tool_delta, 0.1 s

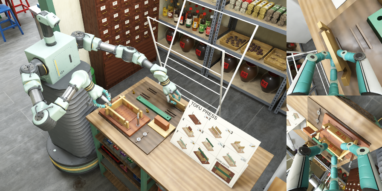R -209 1039 1012, 52 85 3, -61 35 71, 40, tips 0 -28 147, 24 14 146, -24 14 147. L 234 1183 1171, 50 82 -29, -69 17 -71, 9, tips 0 17 145, 7 -8 142, -8 -7 142. Base. Camera 1243, 0 69 72, 100 -1 0

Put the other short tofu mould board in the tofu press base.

R500500500500500500501t500500500i500500500m500500500 L504498493500500500491t500488495i496508497m505507497 B500500500
